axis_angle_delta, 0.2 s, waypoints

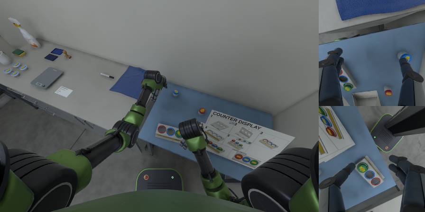R 309 -168 188, -13 2 -99, -69 71 11, 78, tips 0 -48 146, 12 47 147, -12 47 147. L 668 -4 146, 0 0 -100, 77 -63 0, 126, tips 0 75 146, 12 -74 147, -12 -74 147. Base. Camera 102 0 910, 51 0 -86, 0 -100 0

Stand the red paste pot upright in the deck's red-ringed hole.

right position: -0.1 -0.1 0.0; gripper: 7.8; thumb: 0.0 0.0 0.0; index: 0.0 0.0 0.0; middle: 0.0 0.0 0.0
left position: -0.1 0.0 0.0; rotation: 0.64 -0.76 0.15 0.4; gripper: 12.6; thumb: 0.0 -0.1 0.0; index: 0.0 0.0 0.0; middle: 0.0 0.0 0.0
base: 0.5 1.5 -13.4
